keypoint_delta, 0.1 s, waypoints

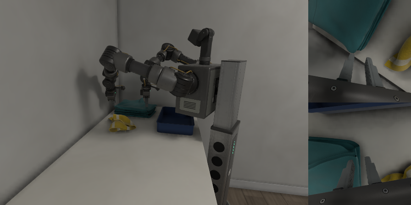R -43 386 1306, 2 99 14, 1 14 -99, 24. L -291 389 1333, 2 87 50, 2 50 -87, 24. Base. Camera 503, 1 27 96, 100 -3 0

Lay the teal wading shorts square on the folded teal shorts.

R491491528499501486499497516 L500500500 B500500500
